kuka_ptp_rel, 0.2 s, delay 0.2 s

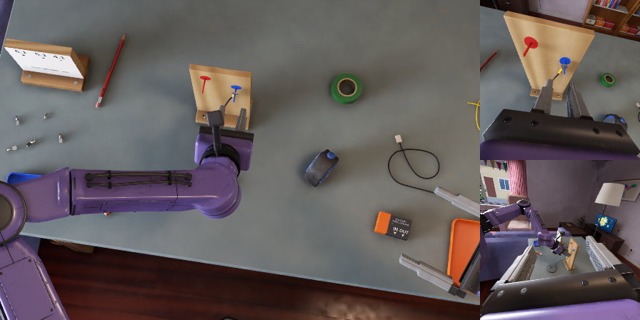R joints 142 81 58 120 10 -52 109, 435 -146 431, 18 98 -7, 93 -15 32, 94. L joints 115 47 58 121 19 81 75, 586 187 160, 79 13 -60, 16 -99 0, 28. Torso joints 697. Camera 228 50 1354, 23 8 -97, 31 -95 0

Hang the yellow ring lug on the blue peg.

R: PTP_REL {A1 -0.04, A2 -0.08, A3 0.00, A4 -0.06, A5 0.05, A6 0.01, A7 -0.06}
L: PTP_REL {A1 3.11, A2 1.10, A3 0.61, A4 4.63, A5 1.13, A6 3.72, A7 -0.60}
L: GRIP(94.0)
